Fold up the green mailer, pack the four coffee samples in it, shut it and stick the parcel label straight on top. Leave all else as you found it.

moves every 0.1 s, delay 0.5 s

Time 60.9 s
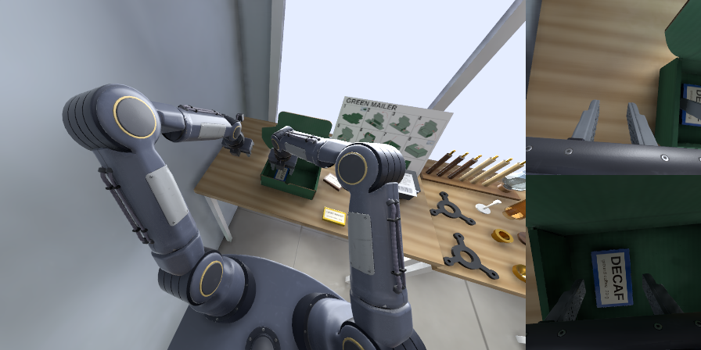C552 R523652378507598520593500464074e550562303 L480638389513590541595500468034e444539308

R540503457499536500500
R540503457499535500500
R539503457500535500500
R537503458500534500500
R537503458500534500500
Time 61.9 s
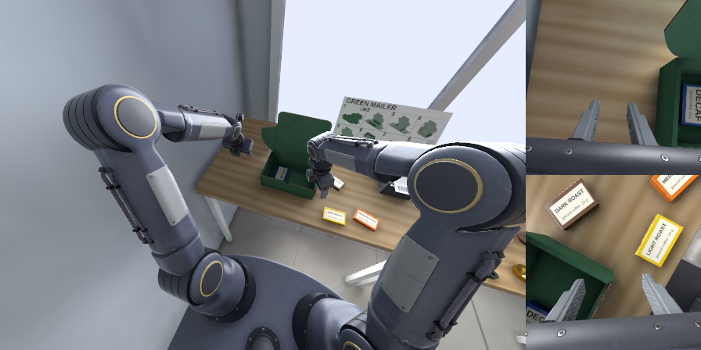C552 R556641343520598504516501401074e560539277 L480638389513590541595500468034e444539308

R502515497
hold
hold
hold
hold
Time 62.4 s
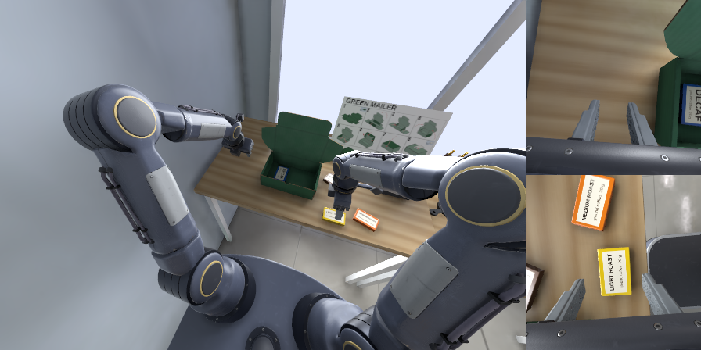C552 R571649326519598494466500406074e563537273 L480638389513590541595500468034e444539308

hold
R499500500
hold
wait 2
R500507500
R499515500
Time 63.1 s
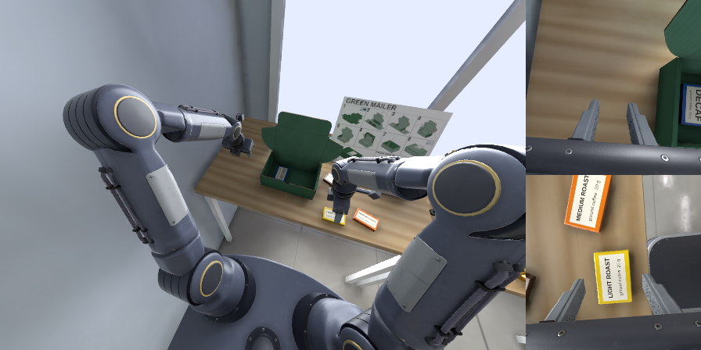C552 R571653325519598493466500406074e563538275 L480638389513590541595500468034e444539308

R498519500
R498518500
R499516500
R500514499500500500478
R500508499
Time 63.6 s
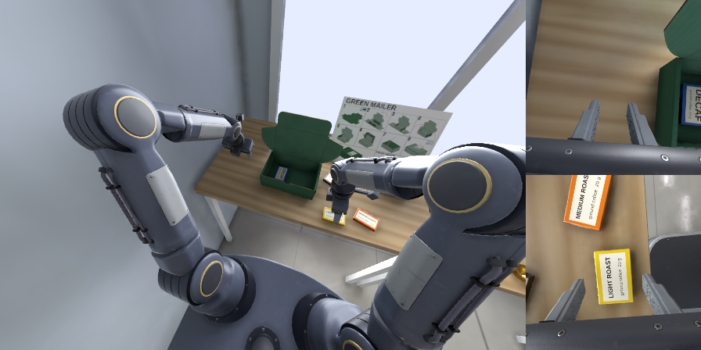C552 R571654326519598493466500406074e563539276 L480638389513590541595500468034e444539308

hold
hold
hold
hold
hold
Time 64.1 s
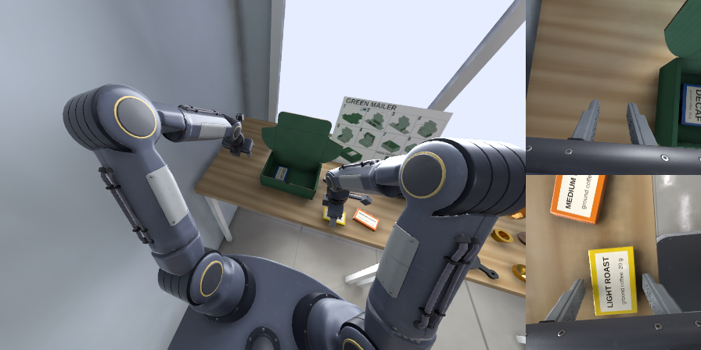C552 R570663326519598493466500406074e561543283 L480638389513590541595500468034e444539308

hold
R501487499e506495492
R500473499e508489482
R499458500
R495450504500499500500
R487458513500489500500
R478473523500478500500
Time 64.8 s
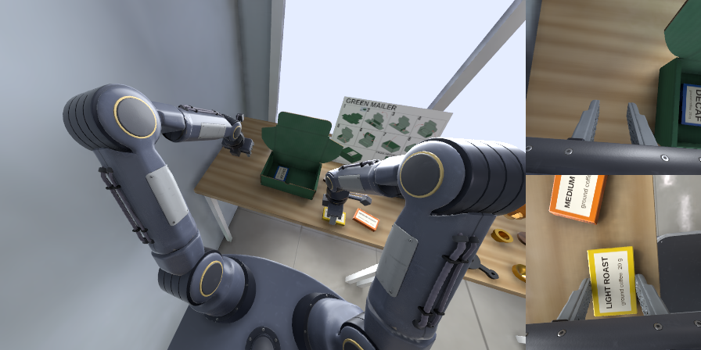C552 R570664326519598493466500406055e560543284 L480638389513590541595500468034e444539308

R471487532500471499500
R466493538500467499500
R464497539500466500500
R463497540500465500500
R463497539500466500500
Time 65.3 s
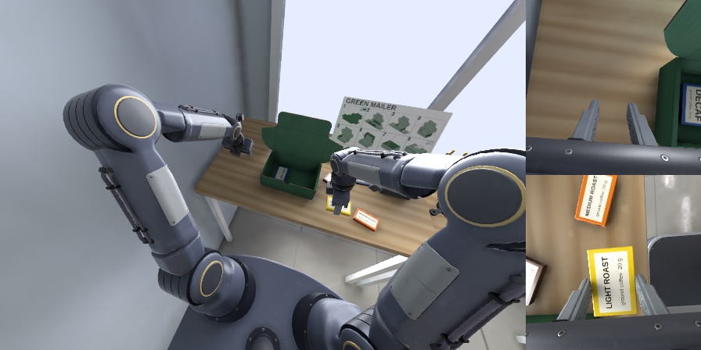C552 R568644329520598495472500404055e563537272 L480638389513590541595500468034e444539308

R463497539500466500500
R463497539501466501500
R462497539501465501500
R463497538501465500500
R465501536500467500500
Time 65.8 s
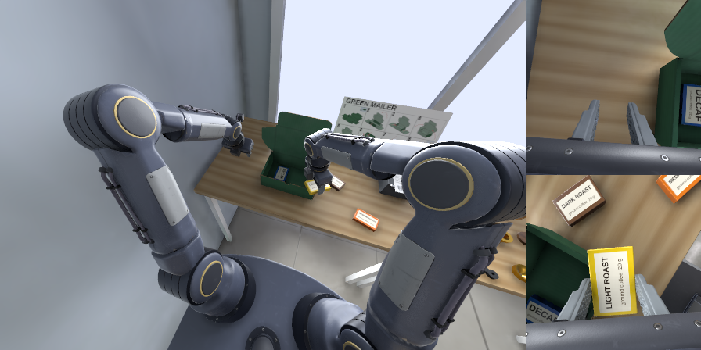C552 R552640347520598505525500403055e558541281 L480638389513590541595500468034e444539308

R474516527500476500500
R485531516501486500500
R494537506501494501500
R499534501
R501528499
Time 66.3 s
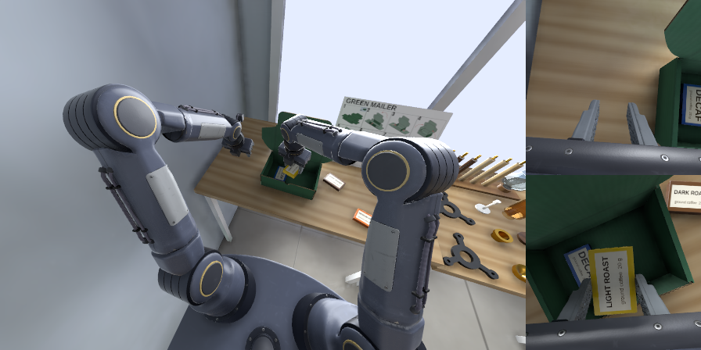C552 R530639370512598517582500442055e553552294 L480638389513590541595500468034e444539308

R500521498501500500520e501510507
R500511498
R501503499500500500500
hold
hold
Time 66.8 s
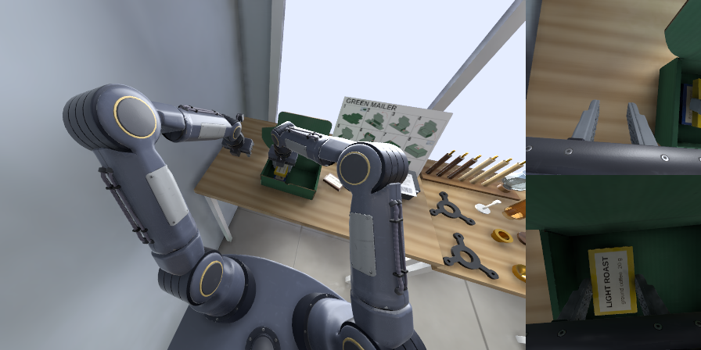C552 R522651379507598519593500464055e550563304 L480638389513590541595500468034e444539308

hold
hold
hold
hold
hold
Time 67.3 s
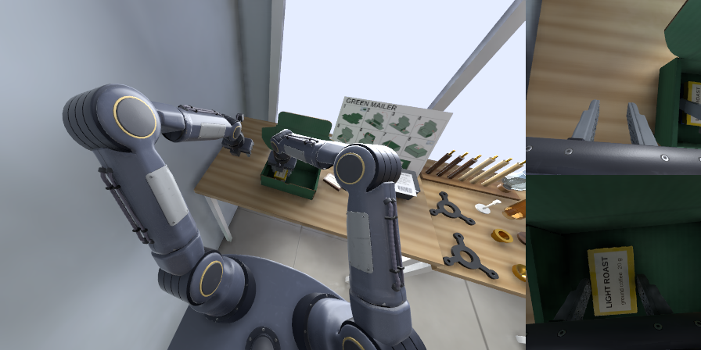C552 R522659379507598519594500465060e550565306 L480638389513590541595500468034e444539308

hold
R501498498
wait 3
R500474499
R503450498500499500500
R513446494502493500500
R527459489502486501500
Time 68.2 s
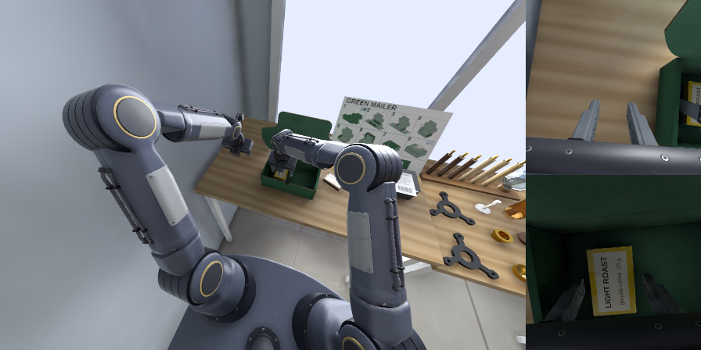C552 R522659378507598519593500465075e550565305 L480638389513590541595500468034e444539308

R542475485503480501500
R551488481504475501500
R555494479504473501500
R555494479504472501500
R555495481505471501500
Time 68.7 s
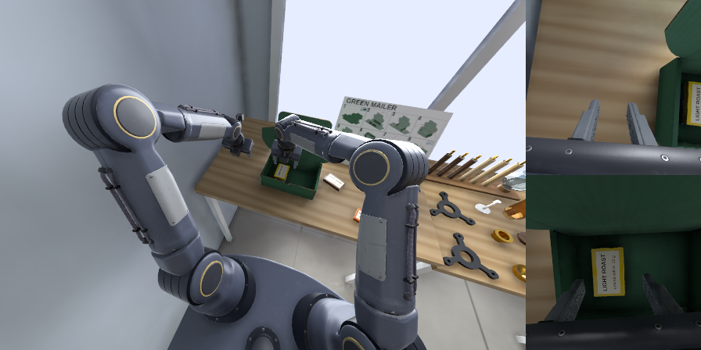C552 R526641377506597522596501471075e554558300 L480638389513590541595500468034e444539308

R555498484505470501500
R554504492505471500500
R553512500504471500500
R543525507504475501500
R533535511503480501500
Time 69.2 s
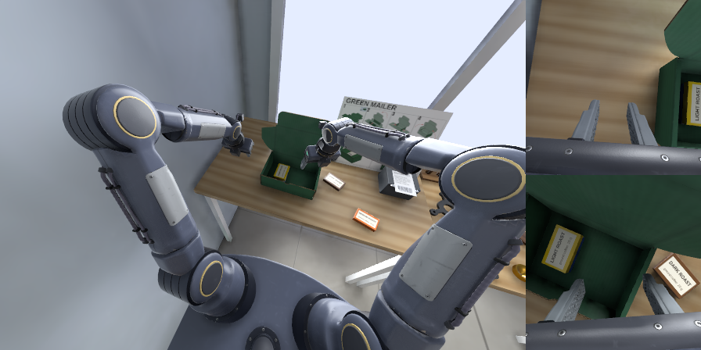C552 R550635368494596528599503513075e580548284 L480638389513590541595500468034e444539308

R519534508502488500500
R506525503e510518509
R500514500
hold
hold
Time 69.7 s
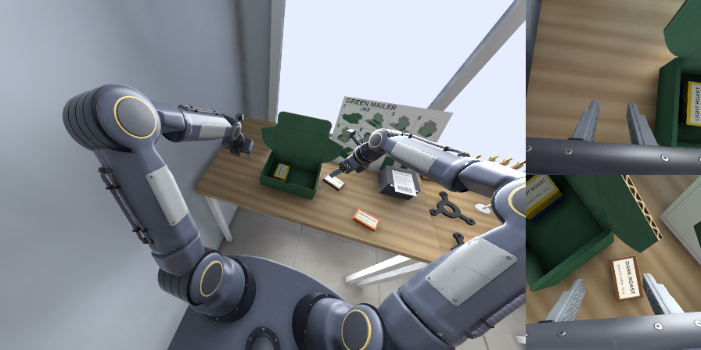C552 R579643366476593528577501563075e602557277 L480638389513590541595500468034e444539308

hold
hold
hold
hold
R499499500
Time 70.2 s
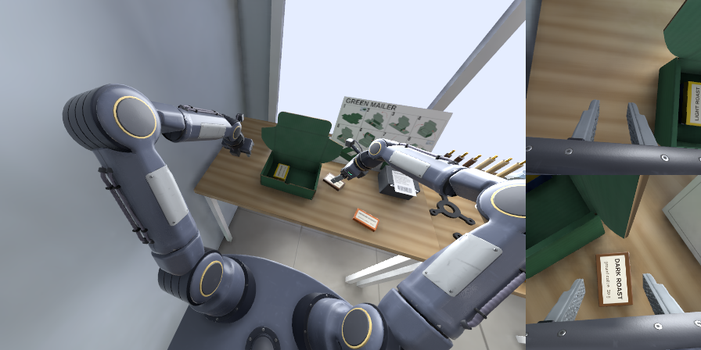C552 R582652368474593527573500569075e608566281 L480638389513590541595500468034e444539308

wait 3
R500507499
R500515499
R500519499500501500500
R500518500
R500517500
R500514499500500500478
